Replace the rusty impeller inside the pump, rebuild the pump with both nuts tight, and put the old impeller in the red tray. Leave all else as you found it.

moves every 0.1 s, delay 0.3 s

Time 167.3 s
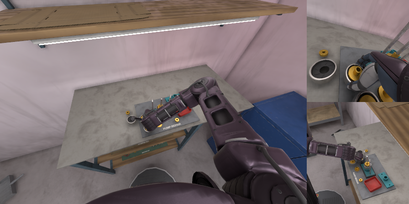C551 R489644336467594509527500596050t514505605i519567605m504568605r492536547l482535542e552566320 E493552

Rt501498500i500502500m500502500
Rt501497500i500504500m499504500
Rt500493500i500510500m500510500r500500501l500500501
R499499499i500510500m501510500r500498505l500499502
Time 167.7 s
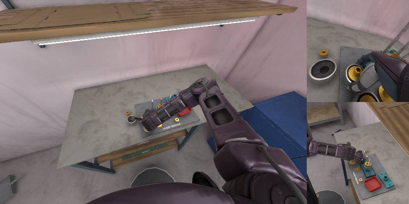C551 R489644336467594509527500596053t513503604i520568606m504569606r492536547l482535542e552566320 E493552

R499494499t499498500i500506500m501506500r500499504l500498505
R499486499t499502500r500498503l500499503
R499473499r500500504
R499461499l500500501e505473503
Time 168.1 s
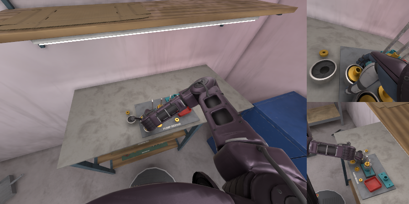C551 R489644336467594509527500596070t514496604i520578606m505579606r492534550l482534544e552566320 E493552

R499452499t500501500e506464503
R499447499r500500502l500500501e508461502
R499445499l501500501e504454499
R500446500l501500501e501446496
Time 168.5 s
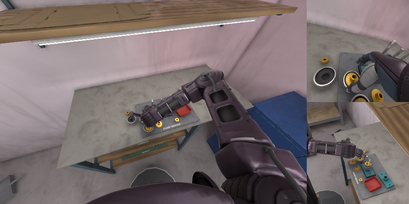C551 R489632336467594509527500596068t513499605i520579606m505579606r492534554l481533547e554560321 E493552

R502448501500501499500l500500501e501441492
R508453503500503499500l500500501e507450488
R522476510500507500500l500500501e520476490
R537499518500510500500l500500501e530497492
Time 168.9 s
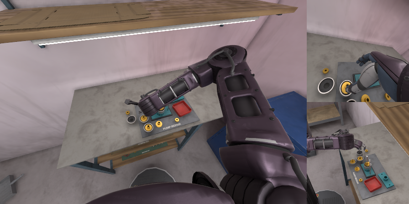C551 R489609336467594510527500596067t513499605i520579606m505579606r492534555l482533548e556540320 E493552

R545514523500512500500
R544519523500512500500
R537527519500511500500l501500501
R529534514500509499500
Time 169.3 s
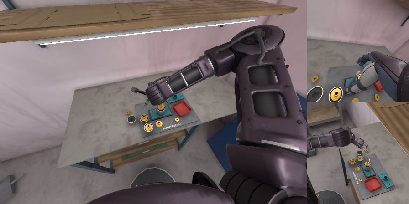C551 R501601342468594513537500593067t513499605i520579606m505579606r492534556l482533549e563528317 E493552

R516544508500505499500
R505549502
R500547499
R499539499
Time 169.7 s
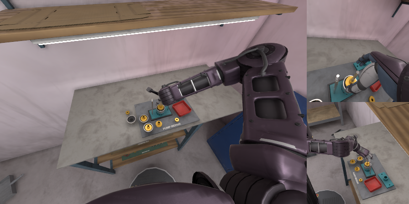C551 R515614350471594517550500587067t513499605i520579606m505579606r492534556l482533550e573537315 E493552

R499527499e502531498
R499517498
R500508498
hold
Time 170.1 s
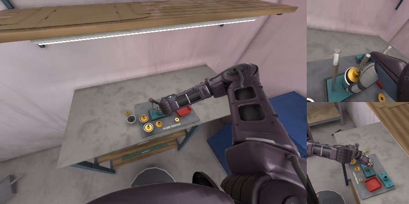C551 R516632350471594517550500586067t513499605i520579606m505579606r492534556l482533550e571551317 E493552

hold
hold
Rt500504500i500497500m500496500
hold
Rt500504500i500497500m500496500
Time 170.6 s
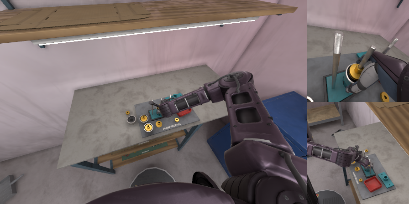C551 R516636350471594517550500586067t513499605i520579606m505579606r492534556l482533550e572557316 E493552

Rt500504500i500497500m500495500
Rt500504500i500497500m500495500
Rt499500500i500497500m500495500
Ri500497500m500500499
Rt500499500i500496500
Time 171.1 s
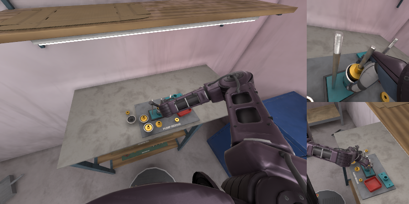C551 R516636350471594517550500586057t513504605i520575606m505573606r492534556l482533550e572557316 E493552

hold
Ri500496500
Rt501515499i500494499m500493499r500500499l500500499
Rt502531495i499487498m500485497r500500497l500500498
Rt503543489i499480497m500480496
Rt503541489m500481495l500500498
R499498499t503542487i498477495m500478494r500500498l500500498
